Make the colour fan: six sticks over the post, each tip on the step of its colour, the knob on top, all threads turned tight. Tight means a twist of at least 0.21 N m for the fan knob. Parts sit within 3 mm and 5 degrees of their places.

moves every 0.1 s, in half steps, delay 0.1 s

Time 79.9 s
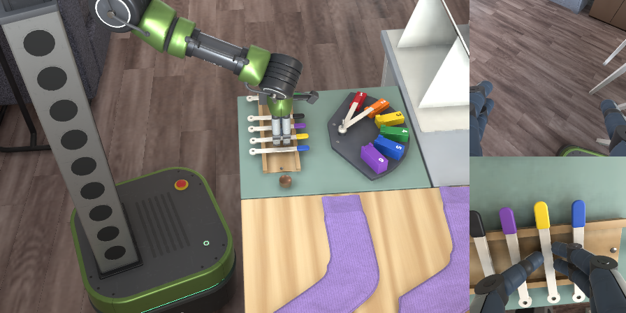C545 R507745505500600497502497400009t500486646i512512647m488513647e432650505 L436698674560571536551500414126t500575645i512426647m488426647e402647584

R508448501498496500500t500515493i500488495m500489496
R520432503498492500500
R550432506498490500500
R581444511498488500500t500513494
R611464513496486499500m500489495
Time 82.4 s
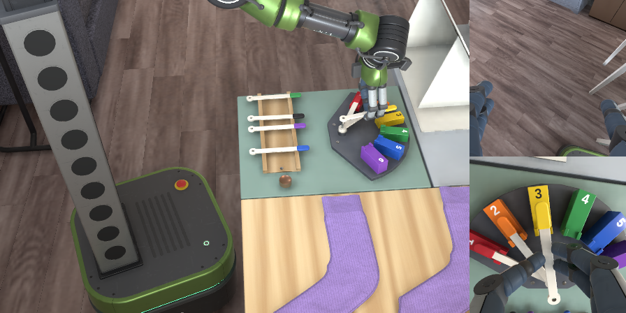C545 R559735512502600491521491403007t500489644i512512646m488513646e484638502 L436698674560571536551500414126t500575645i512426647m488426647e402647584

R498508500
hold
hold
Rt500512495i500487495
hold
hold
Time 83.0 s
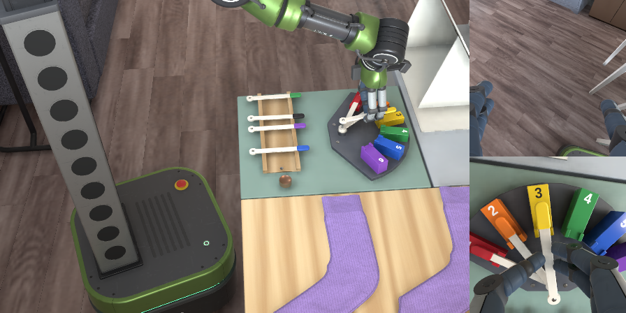C545 R559737512502600491521491403007t500489645i512512646m488513646e486638502 L436698674560571536551500414126t500575645i512426647m488426647e402647584

hold
R500502500
R500506500
R500508500
R498510500
R498510500
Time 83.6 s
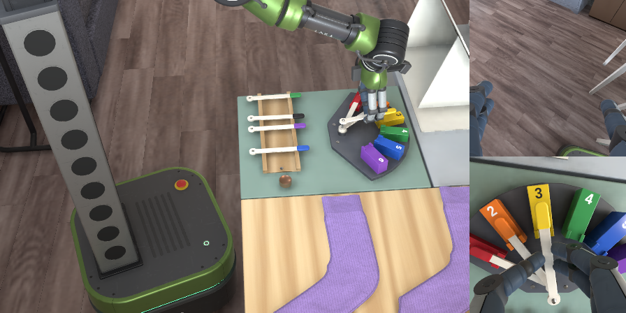C545 R559738512502600491521491403007t500488645i512512646m488513646e487637502 L436698674560571536551500414126t500575645i512426647m488426647e402647584

R498510500
hold
R498504500
hold
hold
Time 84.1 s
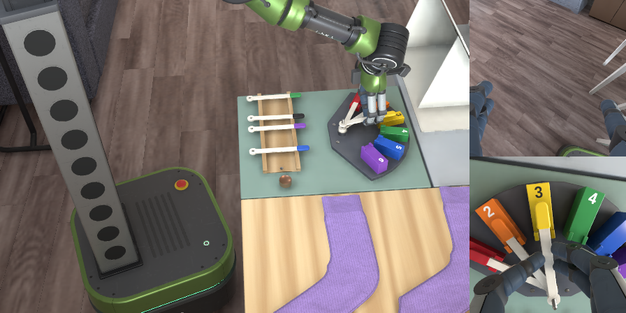C545 R559740512502600491521491403007t500488645i512512646m488512646e489636502 L436698674560571536551500414126t500575645i512426647m488426647e402647584

hold
R498504500
R498510500
R498510500
hold
hold
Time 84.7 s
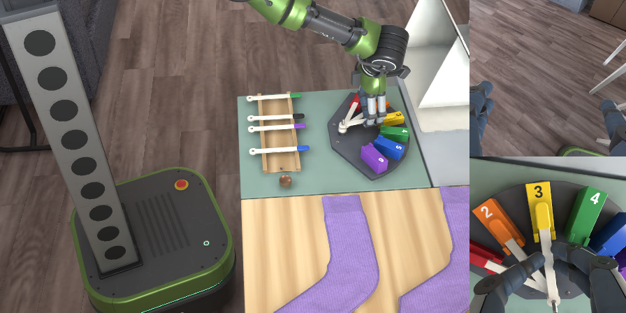C545 R559741512502600491521491403007t500488645i512512646m488512646e490635502 L436698674560571536551500414126t500575645i512426647m488426647e402647584

hold
hold
R498500500t500506498i500493497m500495498
Rt500501500i500499500m500499500
Rt500499500i500502500m500501500
R498496500t500498500i500503500m500503500
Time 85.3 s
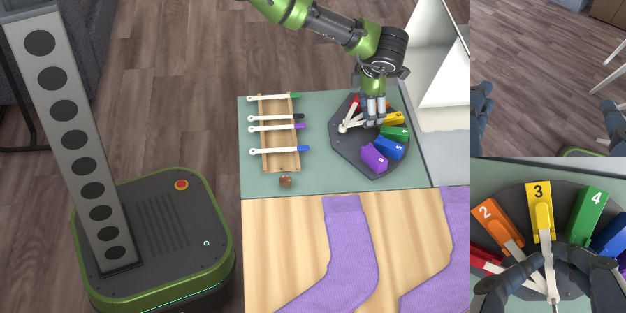C545 R559742512502600491521491403008t500487645i512512647m488513646e491634502 L436698674560571536551500414126t500575645i512426647m488426647e402647584

R498484500t500497500i500504500m500504500
R496468501
R480450509502504500500t500497500m500501500
R460438522502506500500
R427446539502508500500t500498500i500501500m500500501
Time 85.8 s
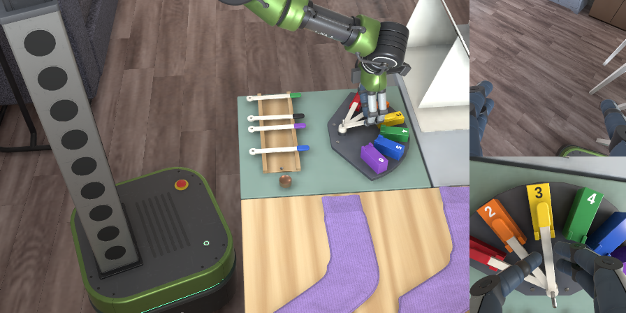C545 R559738513502600491521491403015t500484645i512516647m488517646e486637502 L436698674560571536551500414126t500575645i512426647m488426647e402647584

R400464555502510500500m500501500
R382484567504512501500t500499500
R376496570504512501500t500499500
R373502571504512501500
R373502571504510501500
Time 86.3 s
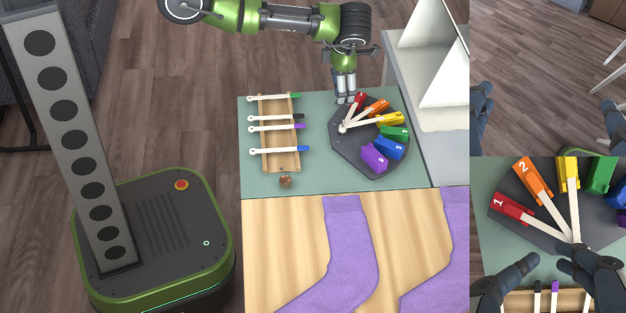C545 R541731523502600493514493401018t500482645i512517647m488517646e460647505 L436698674560571536551500414126t500575645i512426647m488426647e402647584

R373502571504510501500
R376504570504510501500
R383512565504512501500
R394520556504510501500
R421530542504508501500
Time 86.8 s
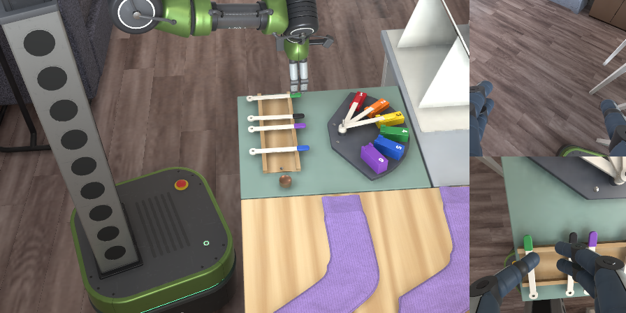C545 R516732537501600494507494400019t500481645i512517647m488518646e437650503 L436698674560571536551500414126t500575645i512426647m488426647e402647584

R449536526504506501500
R474528514
hold
hold
hold
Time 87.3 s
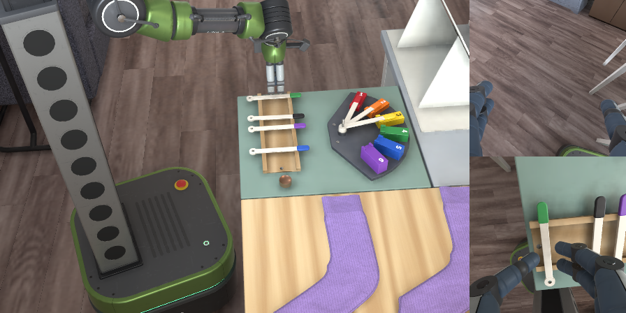C545 R505738543500600496503496400019t500481645i512517647m488518646e430649501 L436698674560571536551500414126t500575645i512426647m488426647e402647584

hold
R500516498
R500532500
R500542500
R498540500
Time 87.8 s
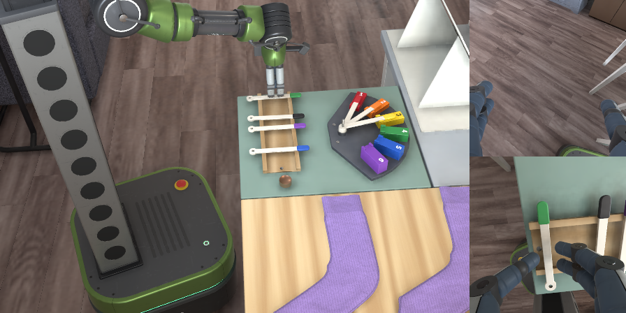C545 R505741543500600496503496400019t500481645i512517647m488518646e431649501 L436698674560571536551500414126t500575645i512426647m488426647e402647584

R498528500
hold
hold
hold
R498500498
hold
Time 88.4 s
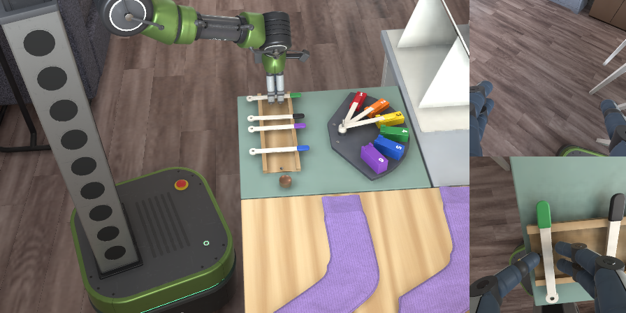C545 R505745543501600496503496400019t500481645i512517647m488518646e433650502 L436698674560571536551500414126t500575645i512426647m488426647e402647584

Rt500505500i500494500m500496500
R500500500
R502500500t500505500
Rt500500499i500494499m500496500
R502500498t500499500i500494500m500496501
R502498498i500499500
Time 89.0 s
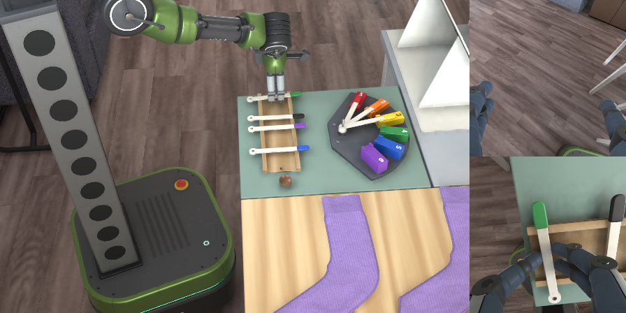C545 R506746544500600496503496400011t500485646i512512647m488514646e434650502 L436698674560571536551500414126t500575645i512426647m488426647e402647584

R502492498m500495500
R502478500m500494499
R505458497500502500500t500506498i500493498m500496498
R509436491500504500500t500512495i500489496m500493497
R530428476498508500500t500517492i500486494m500491495
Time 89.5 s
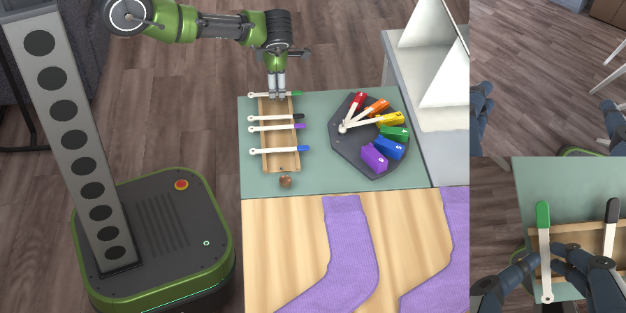C545 R506743543500600497502497400009t500483646i512510647m488509647e433650502 L436698674560571536551500414126t500575645i512426647m488426647e402647584

R557436456498510502500t500516493i500488495m500490495
R583454438498512502500t500514494m500489495
R601474427496512501500
R607488422496512501500
R612496418496512499500
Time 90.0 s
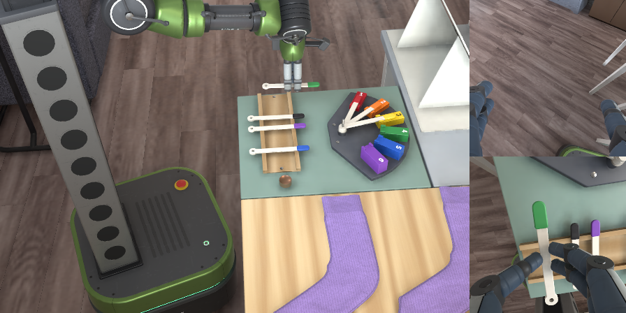C545 R518732535500600496496496400007t500486644i512509647m488510646e437650503 L436698674560571536551500414126t500575645i512426647m488426647e402647584

R612498418496512499500
R610498418496512499500
R610498418496512499500
R608498420496512499500
R599498426496512499500
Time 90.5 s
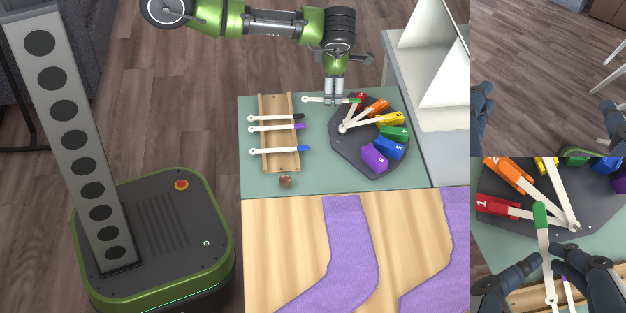C545 R541732519499600493488493401006t500486644i512509647m488510646e457648504 L436698674560571536551500414126t500575645i512426647m488426647e402647584

R587502435498510500500
R567506450498508500500
R546512465
R525514480
hold
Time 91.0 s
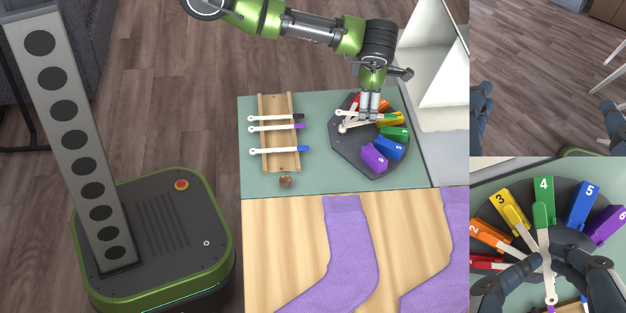C545 R557733507498600492481492402006t500486644i512509647m488510646e476642501 L436698674560571536551500414126t500575645i512426647m488426647e402647584

hold
hold
Rt500513495i500487494
hold
hold
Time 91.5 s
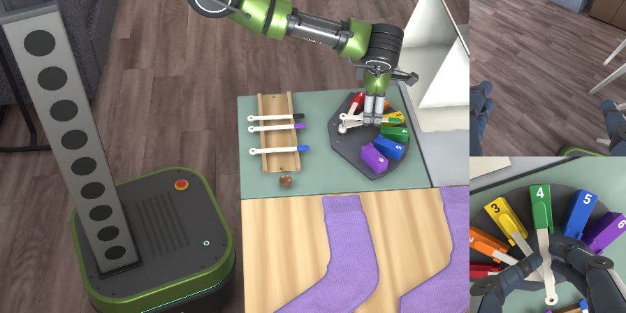C545 R559734505498600492481492402006t500486644i512509647m488510646e478641500 L436698674560571536551500414126t500575645i512426647m488426647e402647584

R498502498498502498500
R497504495496504497500
R496506497
R496506497
R498508500
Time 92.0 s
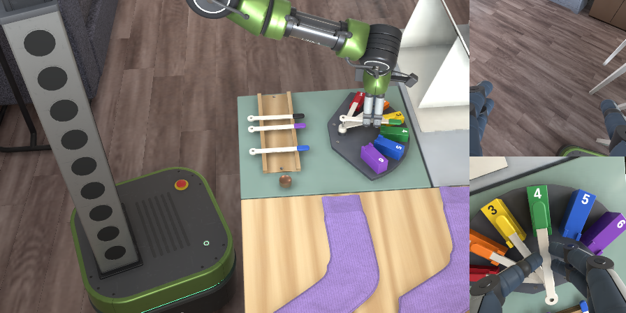C545 R559735505499600490479490403007t500485645i512509647m488510646e478641500 L436698674560571536551500414126t500575645i512426647m488426647e402647584

R498510500
R498508500
hold
hold
hold
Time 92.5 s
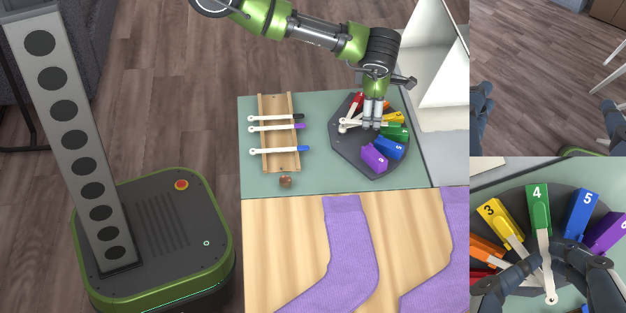C545 R559737505499600490479490403007t500485645i512509647m488510646e479641500 L436698674560571536551500414126t500575645i512426647m488426647e402647584

R498504500
R498508500
R500512500
R498512500
R498514500
R498512500
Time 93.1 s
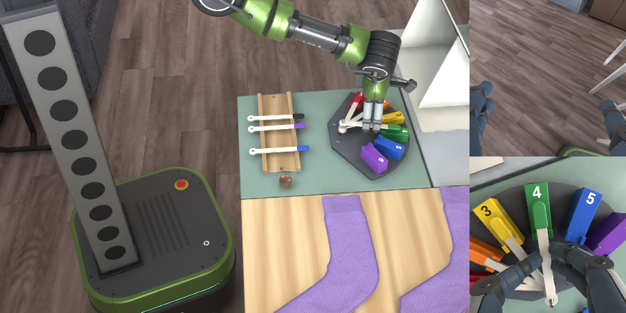C545 R559739505499600490479490403007t500485645i512509647m488509646e480640500 L436698674560571536551500414126t500575645i512426647m488426647e402647584

R498508500
hold
hold
hold
R498500500t500510497i500490496m500492497
Rt500503499i500496499m500497499
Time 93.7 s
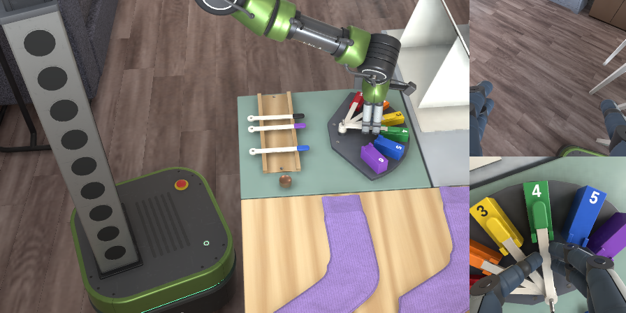C545 R559741505499600490479490403007t500485645i512509647m488509646e481640500 L436698674560571536551500414126t500575645i512426647m488426647e402647584

Rt500499500i500501500m500501500
R498496502t500498500i500502500m500502500
R498484502t500497500i500503500m500503500
R494470499t500497500i500503500m500504500
R476452496500496500500i500503500m500503500
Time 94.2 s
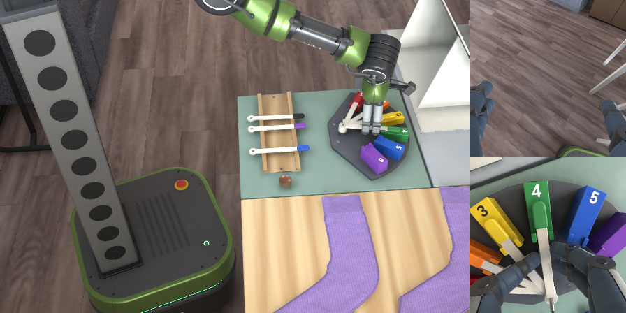C545 R559740505499600490479490403011t500483645i512511647m488512647e481640500 L436698674560571536551500414126t500575645i512426647m488426647e402647584

R449444490502492500500i500505500m500504500
R411454484504488501500t500501500i500505500m500503500
R382472479504484501500m500503500
R362488476504482501500
R354498475504482501500
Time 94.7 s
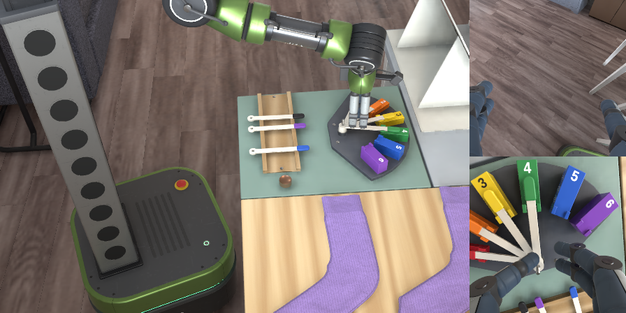C545 R548732503499600492484492402018t500481645i512517647m488516647e464646500 L436698674560571536551500414126t500575645i512426647m488426647e402647584

R352502475504482501500
R354506475504484501500
R362512476504484501500
R374520478504484501500t500499500
R405530485504488501500
